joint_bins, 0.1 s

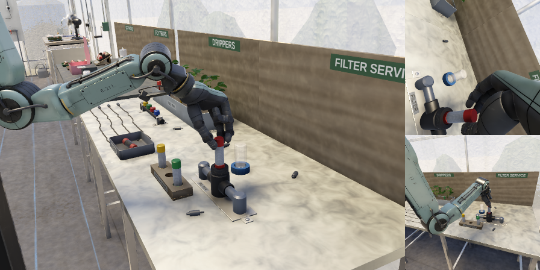R joints -18 5 106 16 -70 -58, 584 212 163, 38 -15 -91, 37 93 0, 29, tips 19 31 148, 31 79 150, 8 79 150, -14 51 68. Torso joints 832. Base. Camera 811 -627 500, -29 89 -35, 96 29 -5

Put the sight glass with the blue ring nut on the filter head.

127 129 133 127 122 130 108 128 126 128 128 131 128 128 131 128 128 127 130 128 128 128 128
